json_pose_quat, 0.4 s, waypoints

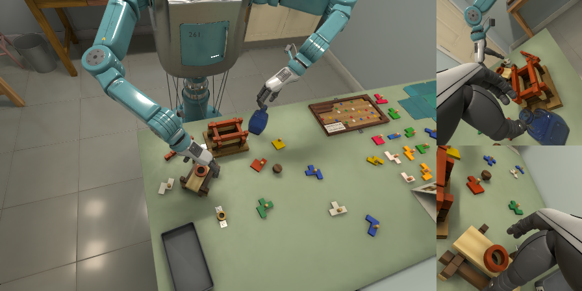R 635 -136 96, 0 0 -100, 65 76 0, 96, tips 15 -10 124, 23 100 126, 7 104 126. L 477 154 191, 3 -6 -100, -34 94 -7, 37, tips 15 -21 124, 24 -73 125, 6 -73 125. Base. Camera 942 -229 761, -48 23 -85, 28 95 10
{"right": {"position": [0.635, -0.136, 0.096], "rotation": [0.000, 0.345, 0.938, 0.002], "gripper": 0.096, "thumb": [0.015, -0.010, 0.124], "index": [0.023, 0.100, 0.126], "middle": [0.007, 0.104, 0.126]}, "left": {"position": [0.477, 0.154, 0.191], "rotation": [0.009, -0.171, 0.985, -0.034], "gripper": 0.037, "thumb": [0.015, -0.021, 0.124], "index": [0.024, -0.073, 0.125], "middle": [0.006, -0.073, 0.125]}, "base": [0.000, 0.000, 0.000]}

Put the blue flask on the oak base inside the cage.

{"right": {"position": [0.635, -0.137, 0.096], "rotation": [0.001, 0.346, 0.938, 0.002], "thumb": [0.016, -0.010, 0.123], "index": [0.024, 0.103, 0.125], "middle": [0.007, 0.103, 0.126]}, "left": {"position": [0.476, 0.155, 0.161], "rotation": [0.009, -0.167, 0.985, -0.033], "thumb": [0.015, -0.022, 0.124], "index": [0.024, -0.072, 0.125], "middle": [0.006, -0.072, 0.125]}}
